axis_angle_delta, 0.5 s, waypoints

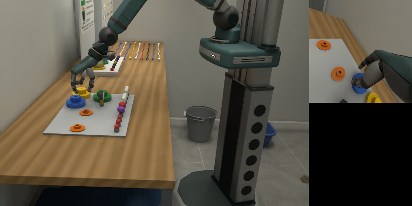R 705 81 96, 0 0 -100, 99 11 0, 22, tips 15 21 124, 16 72 125, 6 44 74. Base. Camera 757 1298 518, -26 -89 -37, -96 27 3

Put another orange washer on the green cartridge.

position: 3.3 16.4 -3.5; rotation: 0.02 0.00 1.00 12.4; gripper: 2.2; thumb: 0.0 0.0 0.0; index: 0.0 0.0 0.0; middle: 0.0 -0.1 -0.1
